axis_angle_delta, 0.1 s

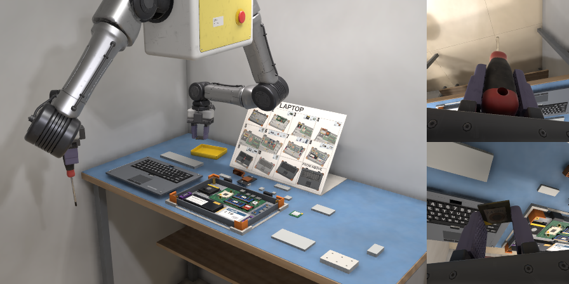R 262 -349 142, -4 13 -99, -94 -35 -1, 34. L 302 261 246, 0 0 -100, 84 -54 0, 31. Base. Camera -880 1238 829, 53 -78 -34, -83 -56 -1

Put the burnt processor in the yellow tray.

right position: -0.1 0.0 0.0; gripper: 3.2
left position: -0.1 0.0 0.0; rotation: 0.89 0.45 -0.01 0.1; gripper: 2.2
base: 1.9 -0.3 2.5
